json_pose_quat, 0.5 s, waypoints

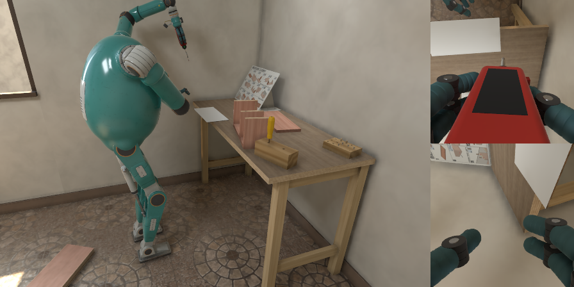R 410 276 874, 83 49 -26, -31 3 -95, 39, tips 0 -28 145, 12 27 147, -12 28 147. L 422 352 1230, 31 3 -95, 21 97 10, 35, tips 0 25 144, 12 -26 146, -12 -26 146. Base. Camera -219 -1380 1325, 42 81 -41, 89 -45 1
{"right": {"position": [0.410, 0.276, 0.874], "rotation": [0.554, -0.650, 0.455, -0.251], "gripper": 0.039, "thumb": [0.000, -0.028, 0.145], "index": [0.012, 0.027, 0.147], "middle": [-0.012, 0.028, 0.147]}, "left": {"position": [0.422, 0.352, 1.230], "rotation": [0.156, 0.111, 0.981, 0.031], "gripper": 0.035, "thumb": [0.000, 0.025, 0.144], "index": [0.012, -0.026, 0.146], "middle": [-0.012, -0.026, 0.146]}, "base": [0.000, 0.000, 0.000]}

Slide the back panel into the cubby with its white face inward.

{"right": {"position": [0.435, 0.153, 0.774], "rotation": [0.447, -0.593, 0.530, -0.409], "gripper": 0.040, "thumb": [0.000, -0.029, 0.145], "index": [0.012, 0.028, 0.147]}, "left": {"position": [0.421, 0.351, 1.231], "gripper": 0.020, "thumb": [0.000, -0.019, 0.117], "index": [0.012, 0.012, 0.128], "middle": [-0.012, 0.013, 0.127]}}
